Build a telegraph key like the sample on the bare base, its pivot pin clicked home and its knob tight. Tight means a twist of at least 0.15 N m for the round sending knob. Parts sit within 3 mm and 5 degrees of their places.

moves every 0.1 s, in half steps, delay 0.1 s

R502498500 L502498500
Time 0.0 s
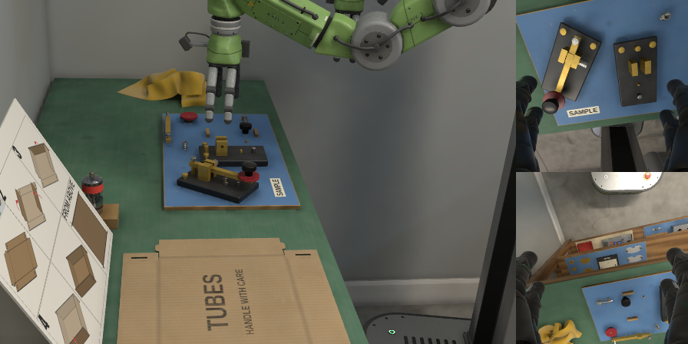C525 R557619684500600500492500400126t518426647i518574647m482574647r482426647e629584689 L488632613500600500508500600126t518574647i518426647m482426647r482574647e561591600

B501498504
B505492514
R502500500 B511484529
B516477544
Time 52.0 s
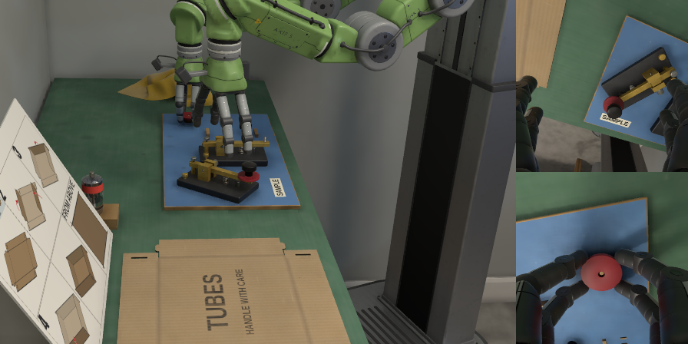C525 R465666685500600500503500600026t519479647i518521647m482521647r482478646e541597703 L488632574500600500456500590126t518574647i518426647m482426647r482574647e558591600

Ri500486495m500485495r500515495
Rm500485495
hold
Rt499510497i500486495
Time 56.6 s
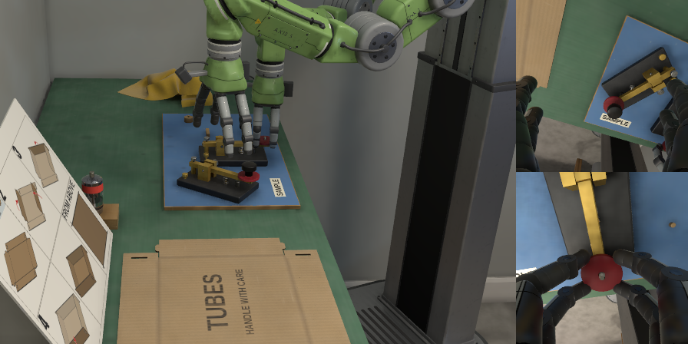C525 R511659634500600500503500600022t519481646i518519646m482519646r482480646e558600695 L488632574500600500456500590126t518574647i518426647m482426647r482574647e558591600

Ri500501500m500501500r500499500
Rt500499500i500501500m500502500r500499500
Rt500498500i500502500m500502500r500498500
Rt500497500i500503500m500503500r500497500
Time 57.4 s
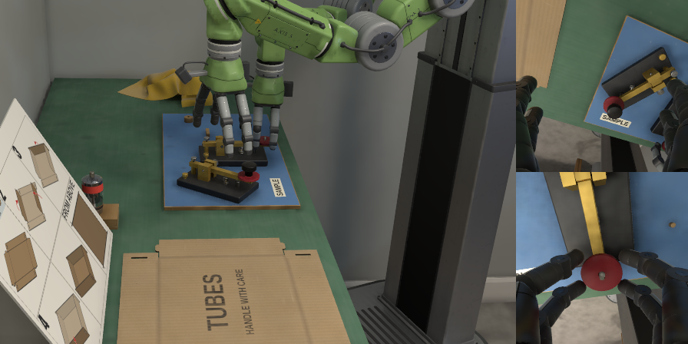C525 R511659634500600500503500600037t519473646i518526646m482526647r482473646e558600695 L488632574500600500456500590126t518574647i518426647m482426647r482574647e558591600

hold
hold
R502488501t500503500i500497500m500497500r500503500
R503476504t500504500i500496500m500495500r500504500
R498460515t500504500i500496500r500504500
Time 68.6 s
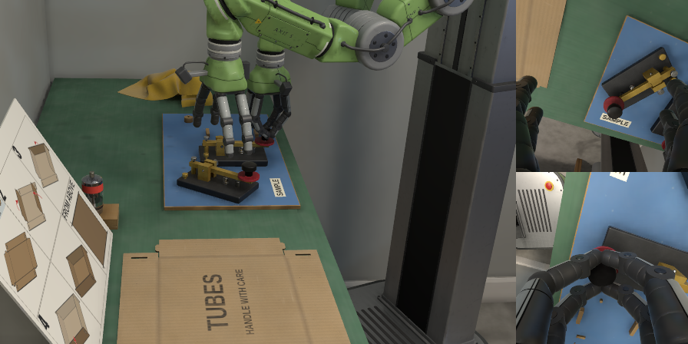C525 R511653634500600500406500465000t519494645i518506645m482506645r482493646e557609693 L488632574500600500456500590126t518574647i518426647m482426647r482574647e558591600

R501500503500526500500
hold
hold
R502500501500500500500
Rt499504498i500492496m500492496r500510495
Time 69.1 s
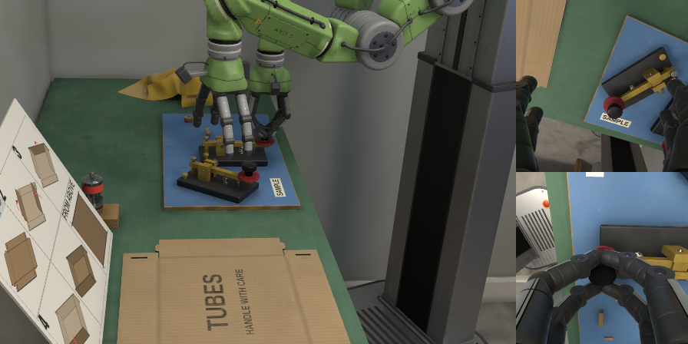C525 R511653634500600500401500484000t519494645i518506645m482506645r482493646e557610693 L488632574500600500456500590126t518574647i518426647m482426647r482574647e558591600

Rt499495500i500503500m500503500r500499499
Rt499489501i500511501m500510501r500491500
Rt499488501i500512501m500512501r500490500
Rt500490501i500514502m500513501r500489501
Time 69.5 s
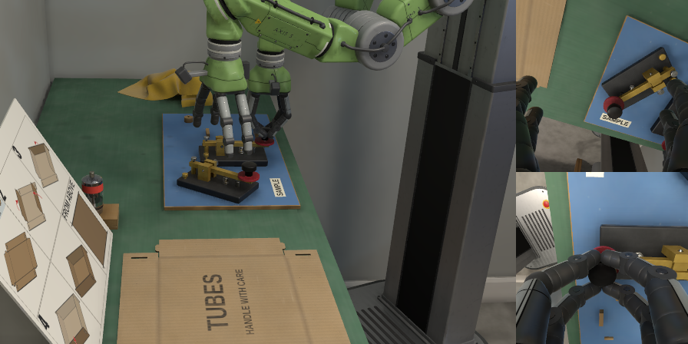C525 R511653634500600500401500484001t519490645i518507645m482508645r482491646e557610693 L488632574500600500456500590126t518574647i518426647m482426647r482574647e558591600

Rt500497501i500514503m500512502r500495501
Ri500514503m500512502
R497500501500492500500t500501500i500510503m500508502r500501500
R499500502500456500500i500500501m500499501
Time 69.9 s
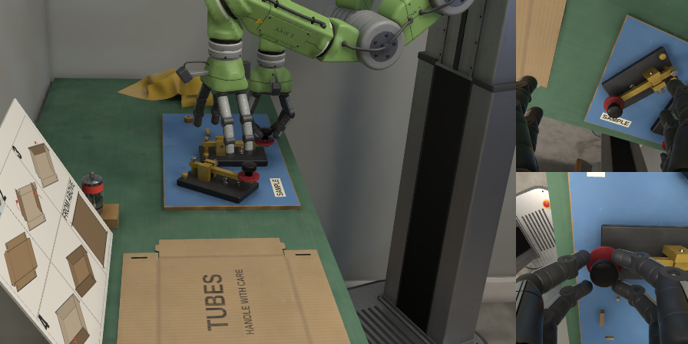C525 R511653634500600500401500484023t518481647i518520647m482520646r482481647e557610693 L488632574500600500456500590126t518574647i518426647m482426647r482574647e558591600

R503500502500416500500i500496500m500496500
R503498502500394500500i500494499
R503498502500388500500
R502500501500388500500
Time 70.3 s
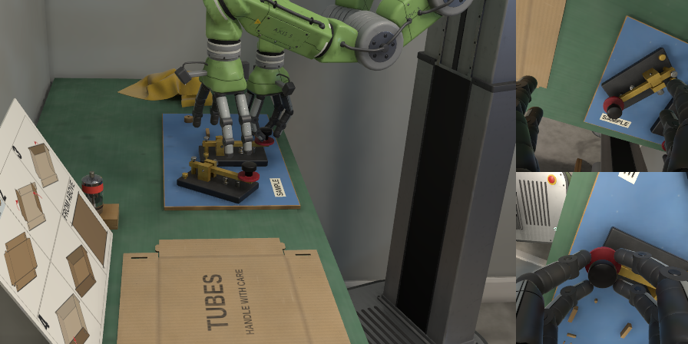C525 R511654634500600500421500439022t518482647i518520647m482519647r482482647e557609693 L488632574500600500456500590126t518574647i518426647m482426647r482574647e558591600

R500500500500388500500m500499500
R499500502500388500500
R502500501500388500500
R502498501500388500500e501484503 Le498500499
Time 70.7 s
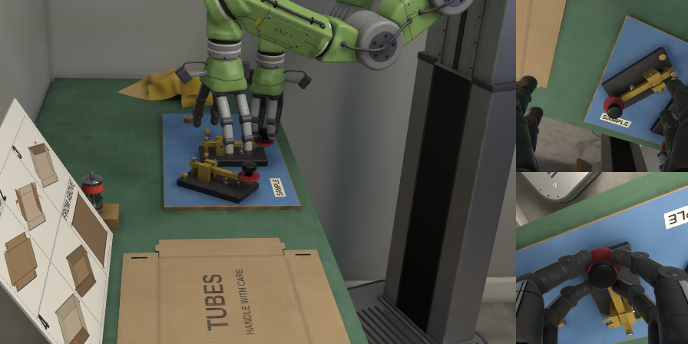C525 R511654634500600500489500401020t518482647i518518647m482518647r482482647e557608694 L488632574500600500456500590126t518574647i518426647m482426647r482574647e558591600

R503500502500388500500
R501500503500390500500
R501500503500390500500
R502498501500388500500
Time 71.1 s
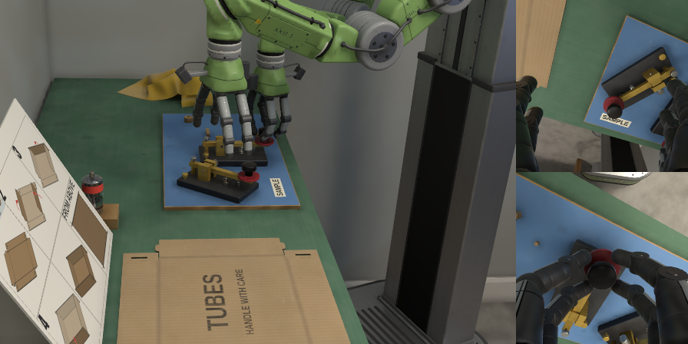C525 R511654634500600500563500423020t518482647i518518647m482518647r482482647e558605694 L488632574500600500456500590126t518574647i518426647m482426647r482574647e558591600

R502498501500388500500
R502500501500388500500
R502500501500388500500
R502500501500388500500
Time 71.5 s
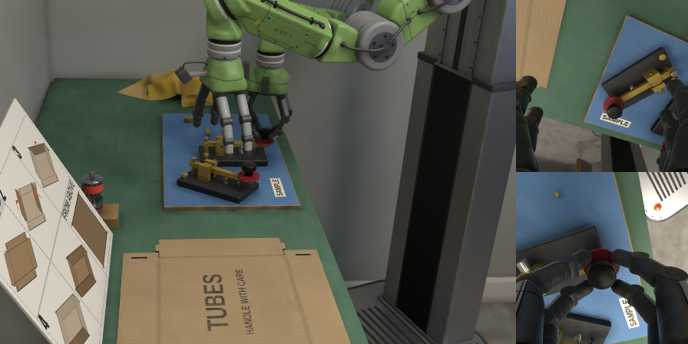C525 R511654634500600500600500492020t518482647i518518647m482518647r482482647e558603694 L488632574500600500456500590126t518574647i518426647m482426647r482574647e558591600

R502498501500390500500
R502498501500390500500
R501498503500388500500
R502498501500388500500
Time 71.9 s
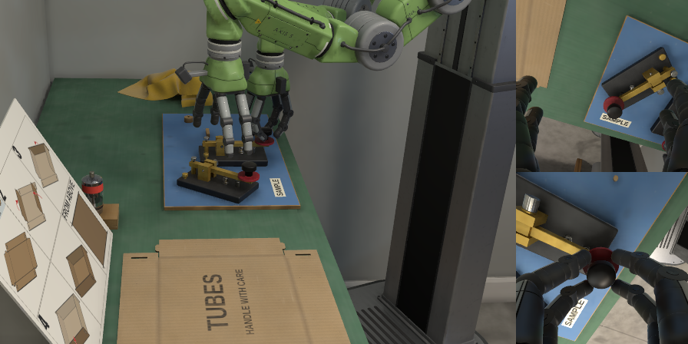C525 R511654634500600500576500566020t518482647i518518647m482518647r482482647e558601695 L488632574500600500456500590126t518574647i518426647m482426647r482574647e558591600

R502500501499388502500e501480503 Le498500499
R502500501499388502500
R501498503500388500500
R502498501500388500500
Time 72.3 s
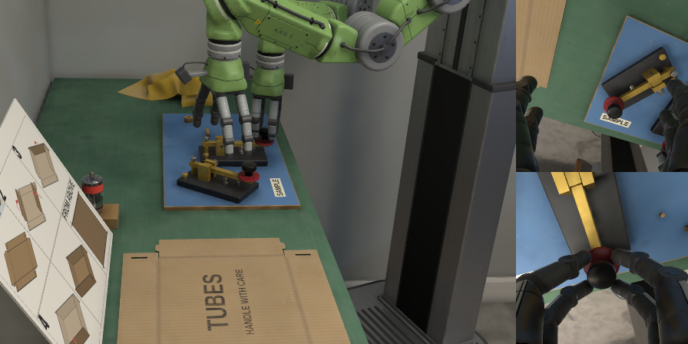C525 R511654634500600500505500600020t518482647i518518647m482518647r482482647e558597695 L488632573500600500456500590126t518574647i518426647m482426647r482574647e558591600

R503500502500390500500
R502498501500388500500
R502498501500388500500
R502500501500388500500
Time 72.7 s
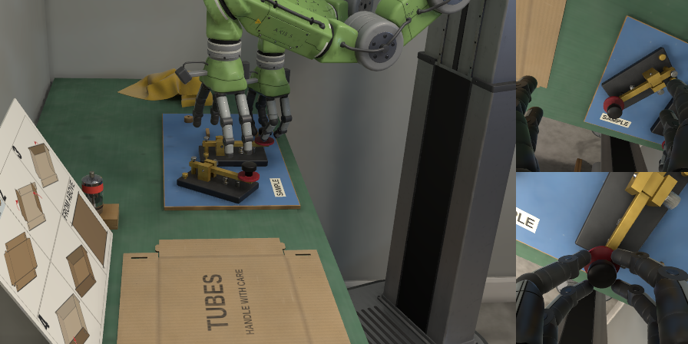C525 R511654634500600500432500573020t518482647i518518647m482518647r482482647e558594695 L488632574500600500456500590126t518574647i518426647m482426647r482574647e558591600

R501500503500396500500
R501498503500434500500
R502498501500474500500
hold
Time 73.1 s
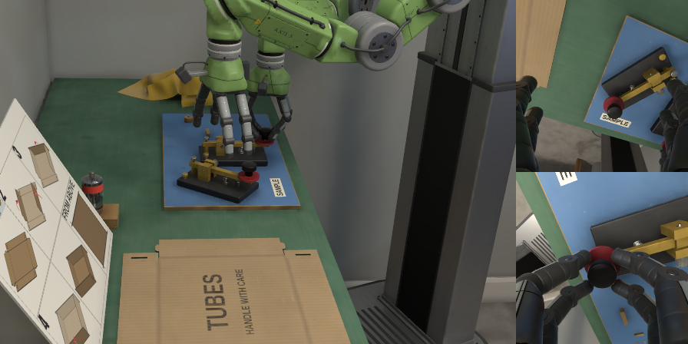C525 R511654634500600500401500514020t518482647i518518647m482518647r482482647e558592695 L488632574500600500456500590126t518574647i518426647m482426647r482574647e558591600

hold
Rt500503500i500497500m500497500r500503500
Rt500505500i500495500m500495500r500505500
R502498501500502500500i500495500m500495500
Rt500505500i500495500m500495500r500505500
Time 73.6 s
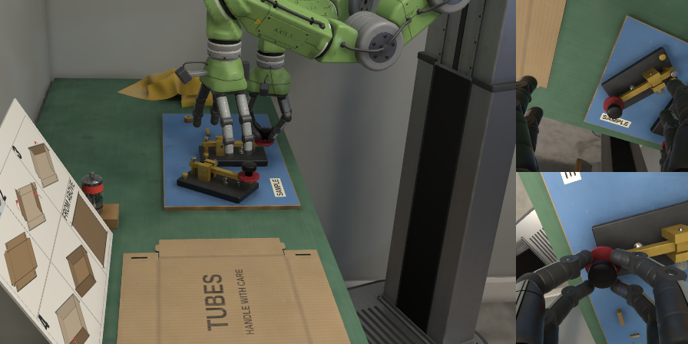C525 R511654634500600500401500512015t518484647i518516647m482516647r482484647e558592695 L488632574500600500456500590126t518574647i518426647m482426647r482574647e558591600

Rt500505500i500494500m500495500r500505500
R501500503500502500500t500505500i500497500m500495500r500505500
Rt500501499i500498499m500498499r500501499
R502500501500508500500t500504497i500492496m500492496r500508496
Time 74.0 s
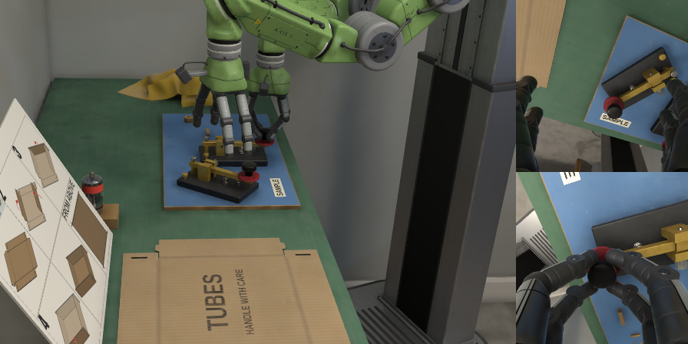C525 R511654634500600500401500513006t518489647i518512647m482511647r482488647e558592695 L488632574500600500456500590126t518574647i518426647m482426647r482574647e558591600

R502500501500544500500t500508495i500486493m500487493r500513493
R502498501500582500500t500511495i500483492m500484492r500517492
R502498501500604500500i500485493r500515493
R502498501499610502500m500487494r500512495
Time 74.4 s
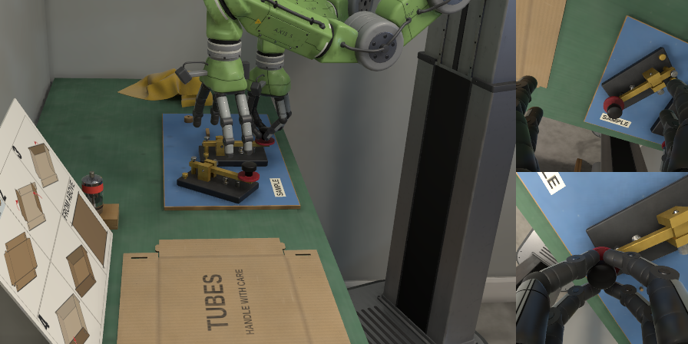C525 R511654634500600500409500542003t519491645i518509646m482508645r482492645e558593695 L488632574500600500456500590126t518574647i518426647m482426647r482574647e558591600

R502498501499612502500
R502498501500612500500
R502498501500612500500
R501498503500612500500
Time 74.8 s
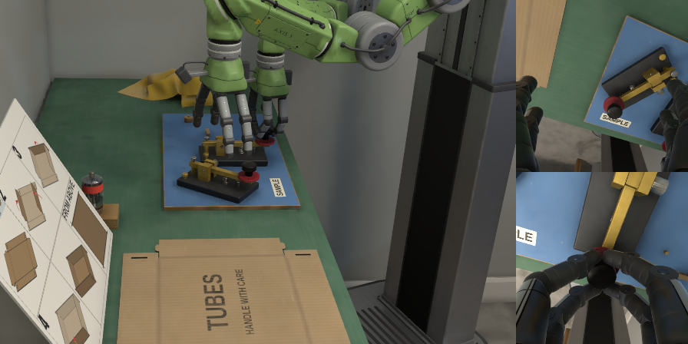C525 R511654634500600500466500594001t519492645i518508645m482508645r482492645e558596695 L488632574500600500456500590126t518574647i518426647m482426647r482574647e558591600

R501498503500612500500
R502498501499610502500
R502498501499610502500
R502498501500612500500
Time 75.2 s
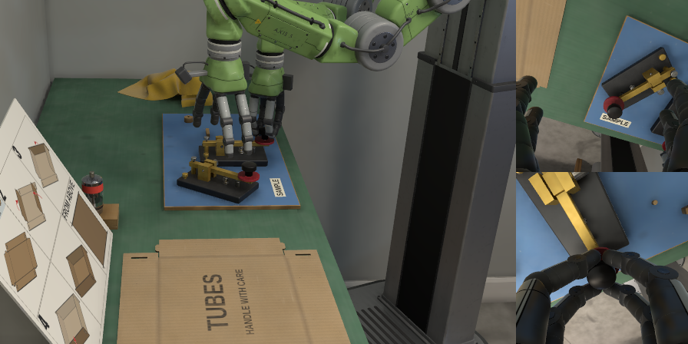C525 R511654634500600500543500590001t519492645i518508645m482508645r482492645e558599695 L488632574500600500456500590126t518574647i518426647m482426647r482574647e558591600

R502498501500614500500
R502498501500612500500
R502498501500612500500
R502498501500612500500
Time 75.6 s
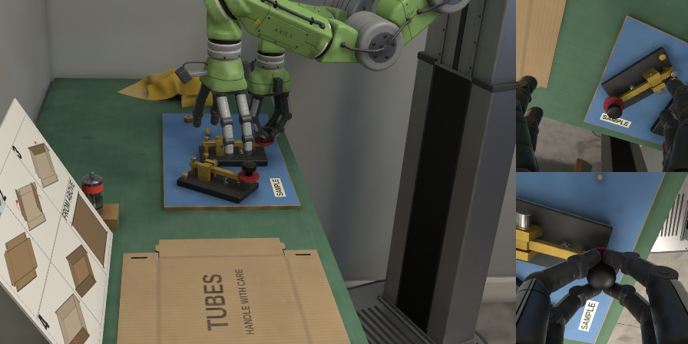C525 R511654634500600500595500531001t519492645i518508645m482508645r482492645e558602695 L488632574500600500456500590126t518574647i518426647m482426647r482574647e558591600

R502500501500612500500
R502498501500612500500
R502498501500610500500
R502498501500610500500
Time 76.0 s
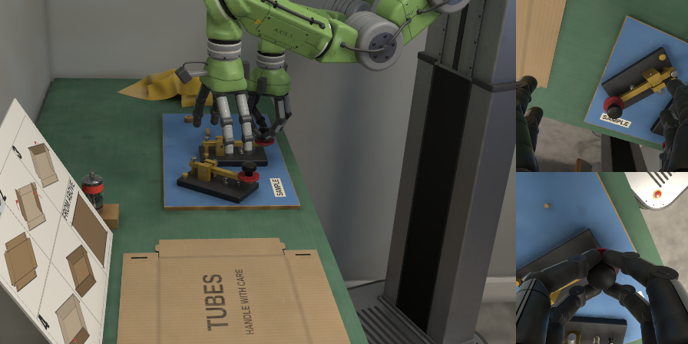C525 R511654634500600500588500453001t519492645i518508645m482508645r482492645e558604694 L488632574500600500456500590126t518574647i518426647m482426647r482574647e558591600

R501498503500612500500
R502498501500612500500
R502498501500612500500
R502498501500612500500
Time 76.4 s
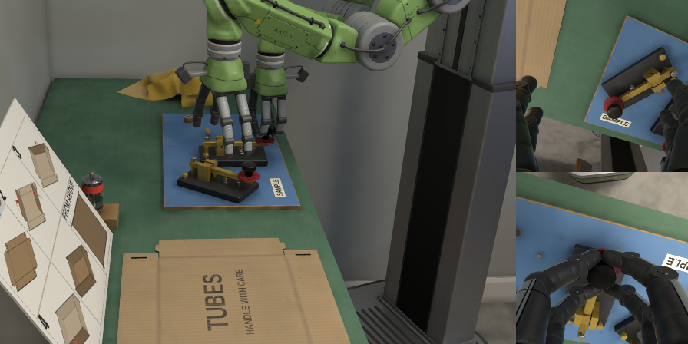C525 R511654634500600500529500404001t519492645i518508645m482508645r482492645e557606694 L488632574500600500456500590126t518574647i518426647m482426647r482574647e558591600

R501498503500612500500
R502498501499612502500
R502498501499612502500
R502498501500610500500
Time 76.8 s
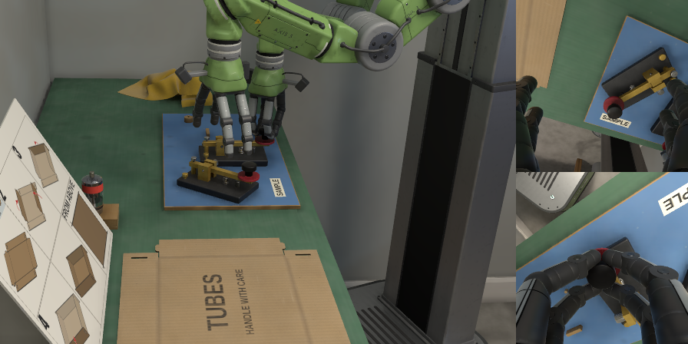C525 R511654634500600500451500413001t519492645i518508645m482508645r482492645e557608694 L488632574500600500456500590126t518574647i518426647m482426647r482574647e558591600

R502498501500612500500
R502498501499604502500
R503498504499568502500
hold
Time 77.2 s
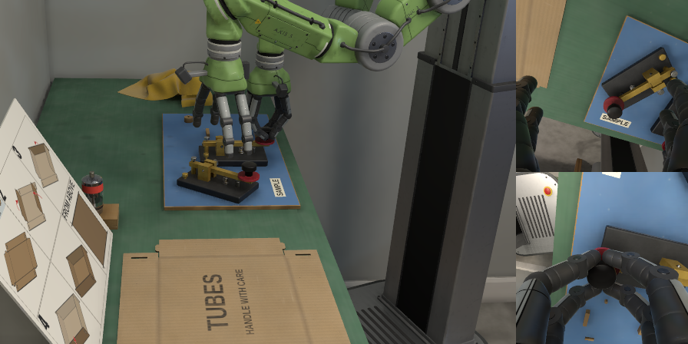C525 R511654634500600500404500473000t519492645i518508645m482508645r482492645e557610693 L488632574500600500456500590126t518574647i518426647m482426647r482574647e558591600

R502498501500504500500t499509496i501486494m501488495r501512495
hold
R502498501
R502498501500500500500t499507497i501490495m501491496r501509496
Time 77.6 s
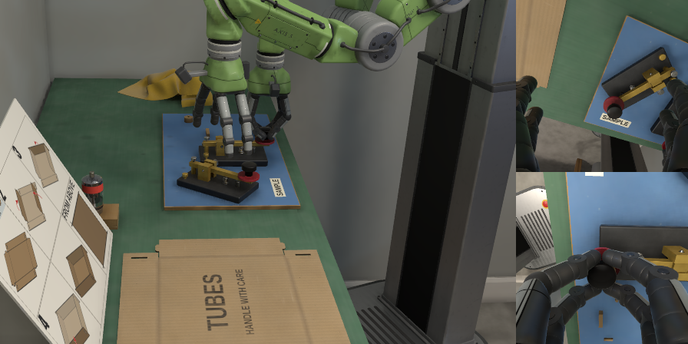C525 R511654634500600500401500484000t519492645i518508646m482508645r482492645e557610693 L488632574500600500456500590126t518574647i518426647m482426647r482574647e558591600

Rt500502499i500496499m500497499r500503499
Rt500499500i500501500m500501500r500499500
Rt500499500i500501500m500501500r500499500
Rt500498500i500502500m500502500r500498500
Rt500498500i500502500m500502500r500498500
Rt500494500i500506500m500506500r500494500
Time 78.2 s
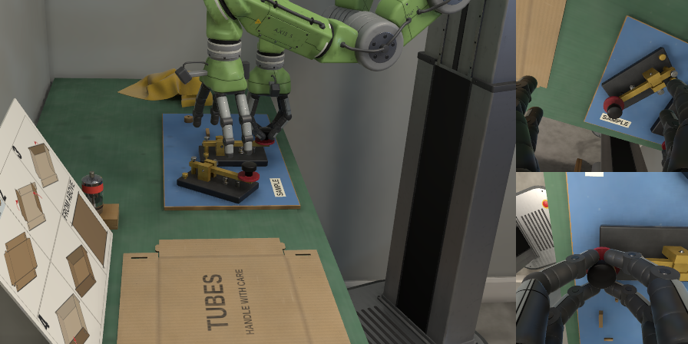C525 R511654634500600500401500484005t519490645i518510646m482510646r482490645e557610693 L488632574500600500456500590126t518574647i518426647m482426647r482574647e558591600

Rt499493500i500507500m500508500r500493500
Rt499493501i500508500m500508500r500492501
Rt499497501i500504501m500504501r500495501
R503500504500494500500i500501501r500498501
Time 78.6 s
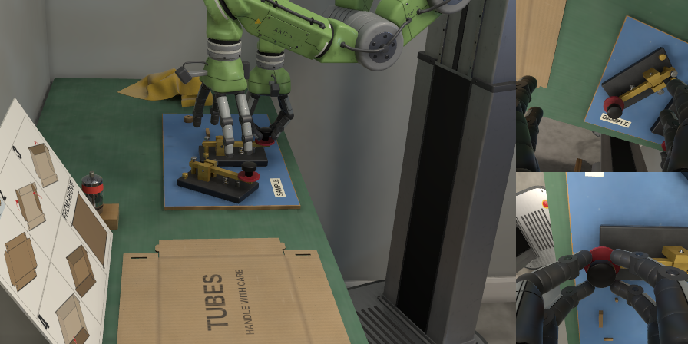C525 R511654634500600500401500484020t519482646i518518646m482517646r482483646e557610693 L488632574500600500456500590126t518574647i518426647m482426647r482574647e558591600

R501500503500456500500
R502500501500414500500i500499500r500501500
R502498501500394500500
R502498501500390500500
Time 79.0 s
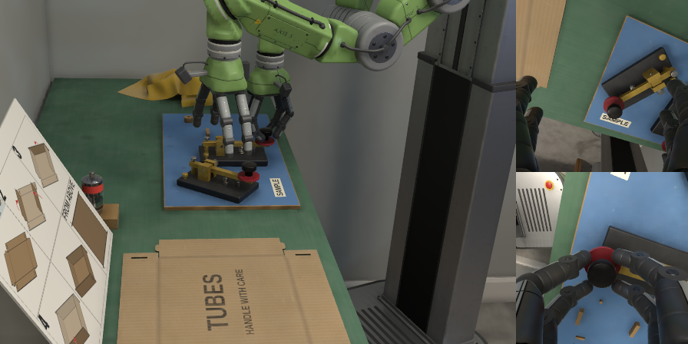C525 R511654634500600500415500447020t518482646i518518647m482518647r482482646e557609693 L488632574500600500456500590126t518574647i518426647m482426647r482574647e558591600

R502500501500388500500
R502498501500388500500
R502500501500388500500
R502500501500388500500
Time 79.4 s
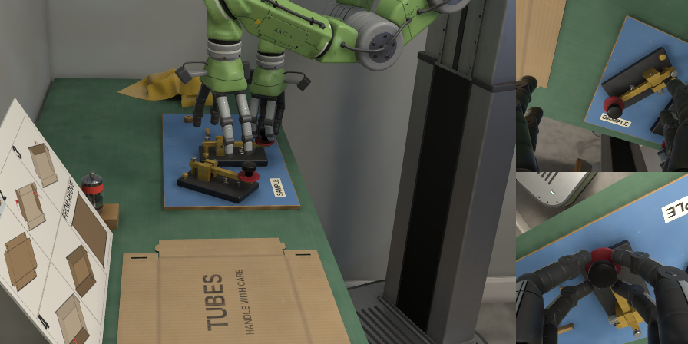C525 R511654634500600500479500402020t518482647i518518647m482518647r482482646e557608694 L488632574500600500456500590126t518574647i518426647m482426647r482574647e558591600

R502500501500388500500
R501498503500388500500
R501498503500390500500
R502500501500390500500
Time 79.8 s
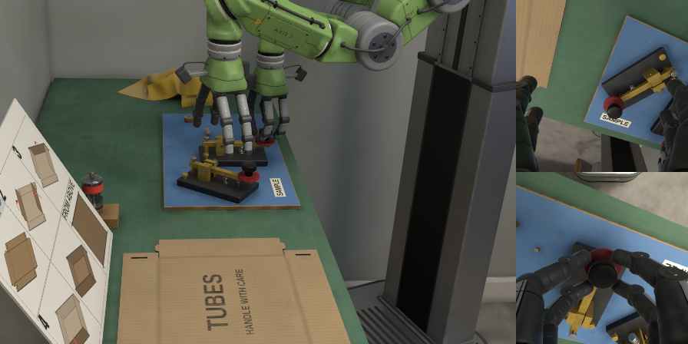C525 R511654634500600500556500417020t518482647i518518647m482518647r482482646e557606694 L488632574500600500456500590126t518574647i518426647m482426647r482574647e558591600

R502498501500388500500
R502498501500388500500
R502500501500388500500
R502500501500390500500
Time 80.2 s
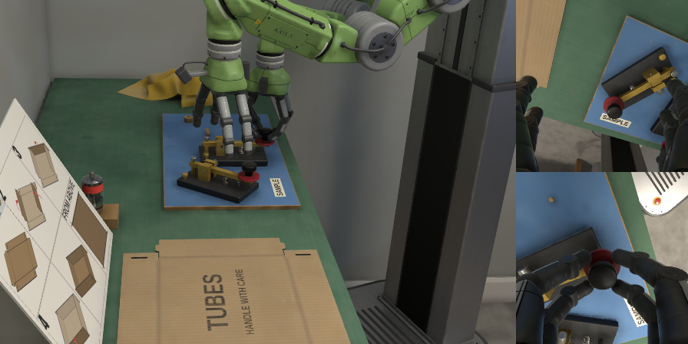C525 R511654634500600500598500482020t518482647i518518647m482518647r482482646e558605694 L488632574500600500456500590126t518574647i518426647m482426647r482574647e558591600

R502500501500388500500
R502498501499388502500
R501498503499388502500
R503498504500388500500
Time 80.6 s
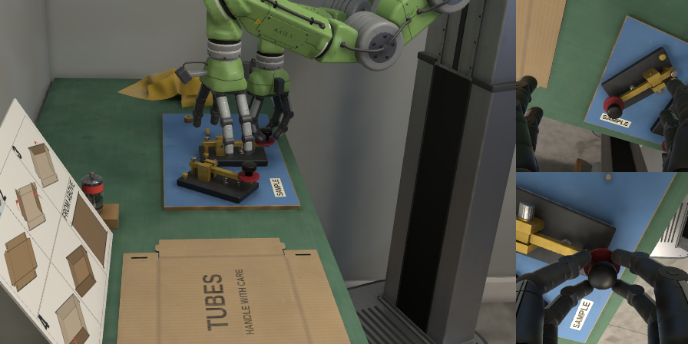C525 R511654634500600500582500558020t518482647i518518647m482518647r482482646e558603694 L488632574500600500456500590126t518574647i518426647m482426647r482574647e558591600

R502498501500388500500
R502500501500388500500
R502500501500388500500
R502498501500388500500
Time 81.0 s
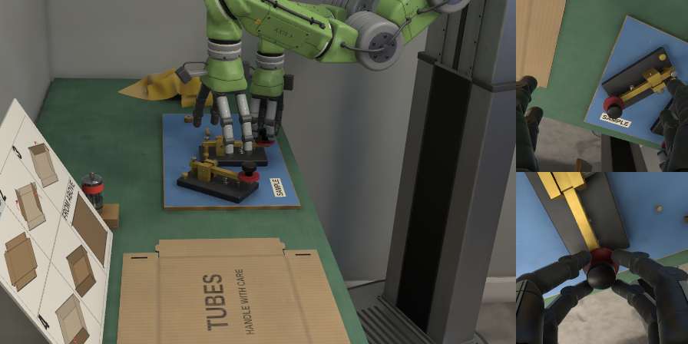C525 R511654634500600500515500599020t518482647i518518647m482518647r482482646e558600695 L488632574500600500456500590126t518574647i518426647m482426647r482574647e558591600

R502498501500390500500
R502498501500388500500
R501500503500390500500
R502498501498388499500
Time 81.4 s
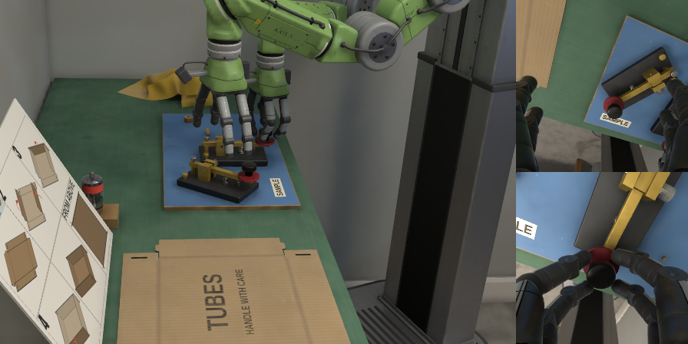C525 R511654634500600501439500580020t518482647i518518647m482518647r482482646e558598695 L488632574500600500456500590126t518574647i518426647m482426647r482574647e558591600

R502498501498388499500
R502498501500396500500
R502498501499432502500
R502500501500474500500e500476500 Le498500499
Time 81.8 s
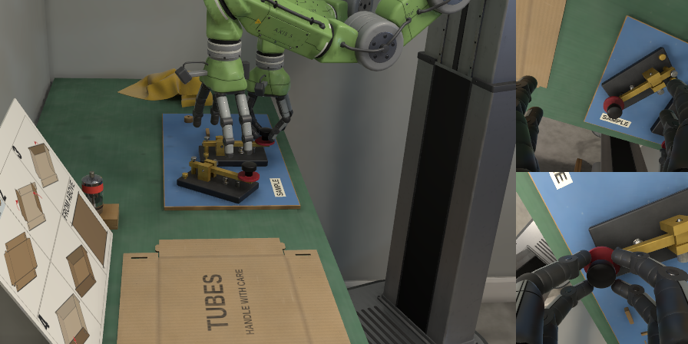C525 R511654634500600500401500517020t518482647i518518647m482518647r482482646e558595695 L488632574500600500456500590126t518574647i518426647m482426647r482574647e558591600

hold
hold
hold
Rt500503500i500497500m500497500r500502500
R502498501t500505500i500495500m500495500r500505500
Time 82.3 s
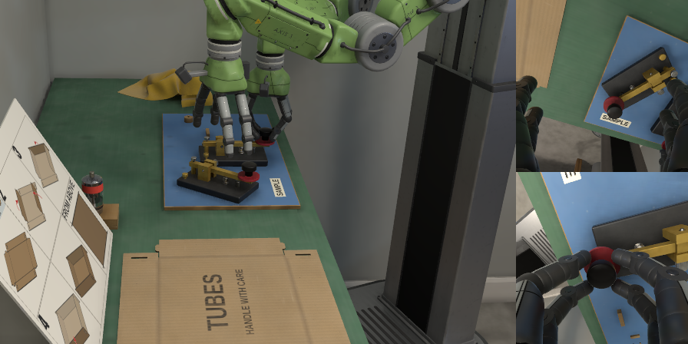C525 R511654634500600500401500512020t518482647i518518647m482518647r482482646e558592695 L488632574500600500456500590126t518574647i518426647m482426647r482574647e558591600

R502498501500502500500i500495500m500495500
Rt500505500i500494500m500495500r500505500
Rt500505500i500494500m500495500r500505500
R501498503500502500500t500503500i500494500m500495500r500505500
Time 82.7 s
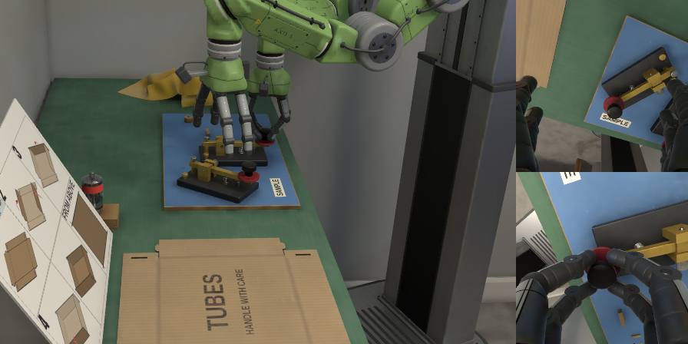C525 R511654634500600500401500513009t518487647i518512647m482513647r482487647e558592695 L488632574500600500456500590126t518574647i518426647m482426647r482574647e557591600

Rt500501500i500498500m500498500r500501500
R502500501499508502500t500505497i500493496m500493496r500506497
R502500501499542502500t500509495i500487493m500487493r500512494
R502500501500580500500t500512494i500483491m500483491r500517492
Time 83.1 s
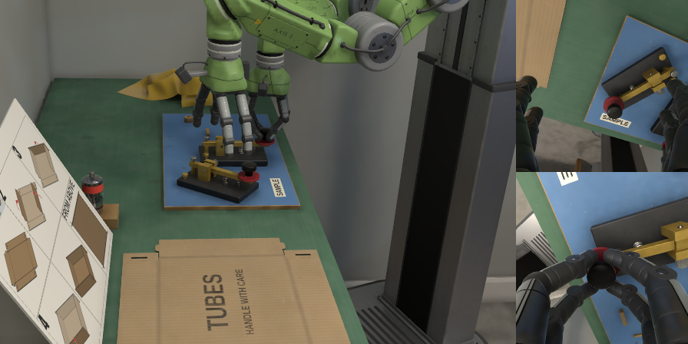C525 R511654634500600500402500518004t518490646i518509647m482510646r482489646e558592695 L488632574500600500456500590126t518574647i518426647m482426647r482574647e557591600

R502498501500604500500t500511496m500484493r500516493
R502496501500610500500
R502496501499612502500
R502496501499612502500
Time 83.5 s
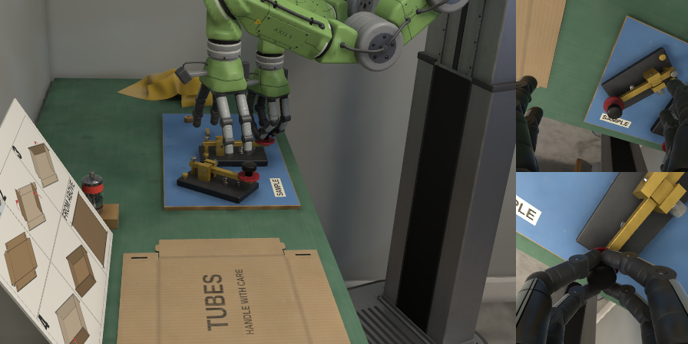C525 R511654634500600500439500579000t519493646i518507645m482507645r482492645e558595695 L488632574500600500456500590126t518574647i518426647m482426647r482574647e557591600

R502498501500610500500
R502498501500612500500
R502498501499612502500
R502498501499610502500
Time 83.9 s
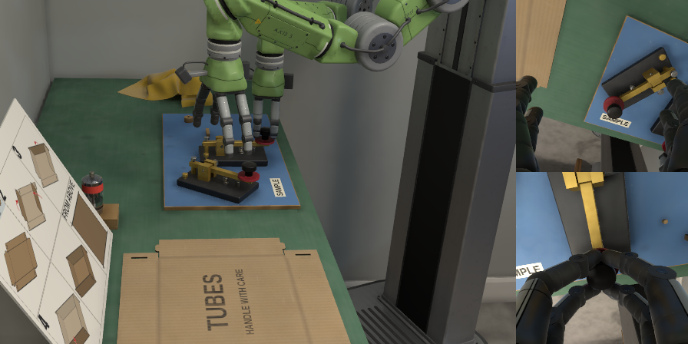C525 R511654634500600500514500599000t519493646i518507645m482507645r482492645e558597695 L488632574500600500456500590126t518574647i518426647m482426647r482574647e558591600

R502498501500610500500
R501498503500612500500
R502498501502612501500
R502498501500610500500
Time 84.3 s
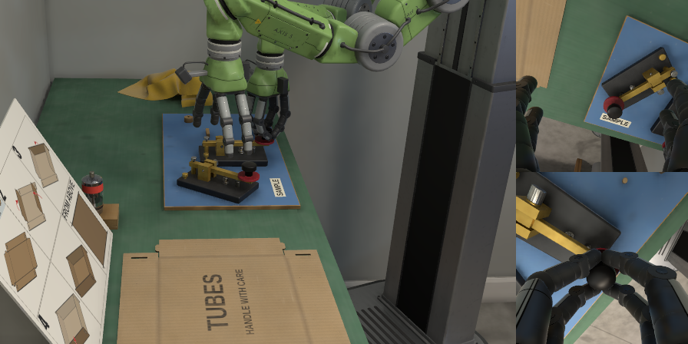C525 R511654634500600500581500559000t519493646i518507645m482507645r482492645e558600695 L488632574500600500456500590126t518574647i518426647m482426647r482574647e558591600

R502498501500610500500
R501498503500610500500
R502498501500612500500
R502498501500612500500
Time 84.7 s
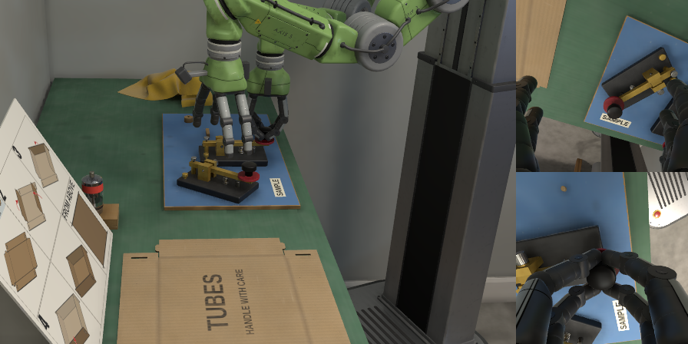C525 R511654634500600500599500484000t519493646i518507645m482507645r482492645e558603695 L488632574500600500456500590126t518574647i518426647m482426647r482574647e558591600

R502498501502612501500
R502498501500612500500
R502498501500610500500
R502498501500610500500
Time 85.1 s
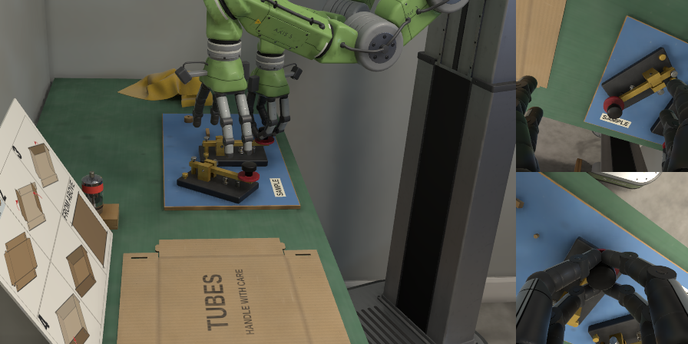C525 R511654634500600500557500418000t519493646i518507645m482507645r482492645e558605694 L488632574500600500456500590126t518574647i518426647m482426647r482574647e558591600

R502498501500612500500
R503498502500612500500
R503498504500612500500
R502498501500610500500
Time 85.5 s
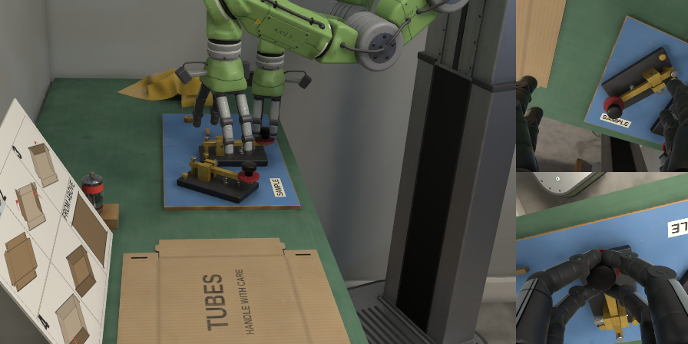C525 R511654634500600500481500402000t519493646i518507645m482507645r482492645e557607694 L488632574500600500456500590126t518574647i518426647m482426647r482574647e558591600

R502498501500610500500
R502498501500610500500
R503498502500612500500
R503498502498604499500
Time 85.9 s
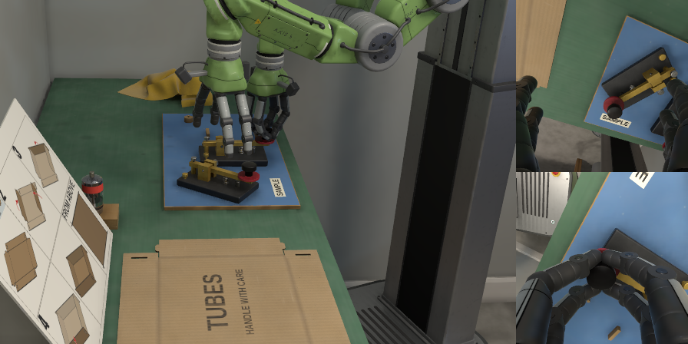C525 R511654634500600501417500444000t519493646i518507645m482507645r482492645e557609694 L488632574500600500456500590126t518574647i518426647m482426647r482574647e558591600

R502498501499566502500
R502496501500526500500
Rt499507497i500487495m500488495r500512495
Rt499505497i500490496m500491496r500510496
